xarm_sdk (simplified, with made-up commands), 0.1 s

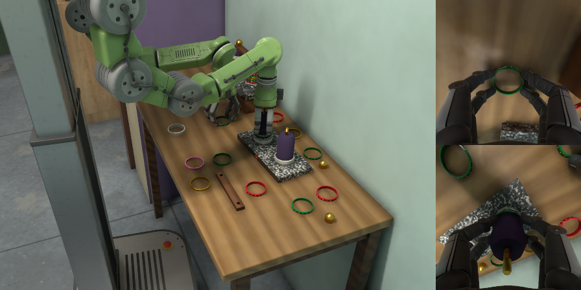R 488 -10 871, -1 0 -100, 35 94 0, 36, tips 19 -26 145, 18 26 145, -18 26 145, -18 -27 146. L 390 158 816, 0 0 -100, 95 30 0, 45, tips 18 30 147, 18 -31 147, -18 -31 147, -18 30 147. Base. Camera 108 -1111 1617, 17 80 -58, 98 -22 -2
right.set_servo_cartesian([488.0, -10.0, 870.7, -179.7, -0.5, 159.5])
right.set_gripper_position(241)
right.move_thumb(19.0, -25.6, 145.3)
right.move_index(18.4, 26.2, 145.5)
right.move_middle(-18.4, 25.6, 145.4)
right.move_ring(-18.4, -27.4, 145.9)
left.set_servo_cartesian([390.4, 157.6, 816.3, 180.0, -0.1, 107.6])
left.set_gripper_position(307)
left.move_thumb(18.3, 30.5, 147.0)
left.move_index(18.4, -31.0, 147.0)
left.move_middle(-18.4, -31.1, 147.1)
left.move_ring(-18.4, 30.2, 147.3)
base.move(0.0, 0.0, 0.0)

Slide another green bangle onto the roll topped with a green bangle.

right.set_servo_cartesian([488.1, -9.5, 862.8, -179.9, -0.3, 159.6])
right.set_gripper_position(137)
right.move_thumb(18.0, -15.0, 142.2)
right.move_index(18.4, 8.3, 139.6)
right.move_middle(-18.4, 8.2, 139.6)
right.move_ring(-18.4, -8.3, 139.8)
left.set_servo_cartesian([390.2, 158.0, 815.1, 180.0, -0.2, 107.6])
left.set_gripper_position(188)
left.move_thumb(18.3, 17.4, 142.9)
left.move_index(18.4, -10.9, 140.4)
left.move_middle(-18.4, -10.0, 140.5)
left.move_ring(-18.4, 11.1, 140.7)
base.move(0.0, 0.2, 0.0)
